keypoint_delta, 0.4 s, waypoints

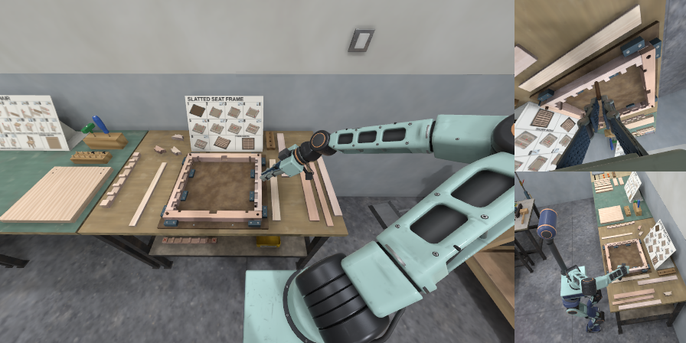R 34 553 462, -61 77 18, -29 0 -96, 9. Base. Head 0 49. Camera 688, 0 75 66, 100 0 0

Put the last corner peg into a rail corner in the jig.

R488517391469486452485486467 B500500500 E500499
